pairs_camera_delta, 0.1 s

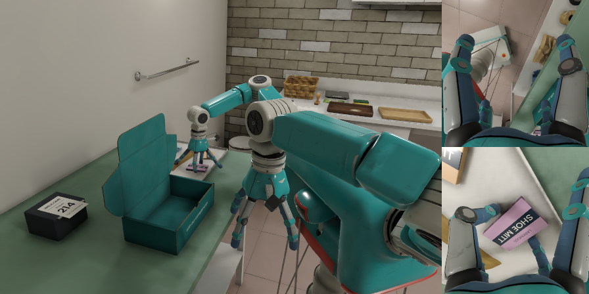R -92 77 1304, -2 92 40, -22 38 -90, 61, tips 0 -36 123, 92 0 112, 0 38 123, -93 0 112. L 79 151 614, -3 92 39, -72 25 -65, 126, tips 0 73 123, 73 0 123, 0 -73 123, -73 0 123. Base. Camera 605, 2 -92 -40

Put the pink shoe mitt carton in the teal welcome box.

R: position x=+0 y=+0 z=+1 rotation rx=+0.1 ry=+0.0 rz=+0.0 grip=-9 thumb thumb_x=+0 thumb_y=+5 thumb_z=+0 index index_x=+4 index_y=+0 index_z=-4 middle middle_x=+0 middle_y=-4 middle_z=+0 ring ring_x=-3 ring_y=+0 ring_z=-3 | L: position x=+0 y=+0 z=+0 | base forward=+0 left=+0 turn_left=+0.0
